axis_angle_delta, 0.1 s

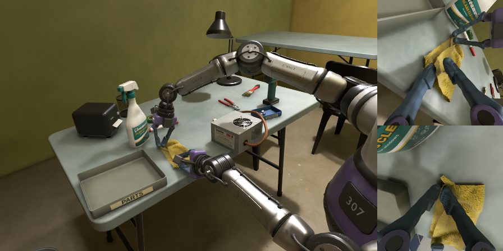R 655 -441 23, 26 16 -95, -92 -27 -29, 2. L 580 -306 26, 48 -78 -40, -9 -50 86, 13. Camera 582 389 548, -5 -88 -48, -99 9 -7

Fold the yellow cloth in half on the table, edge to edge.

right position: 0.0 0.0 0.0; gripper: 0.0
left position: 0.1 0.3 0.2; rotation: 0.86 0.41 0.31 0.2; gripper: 1.4
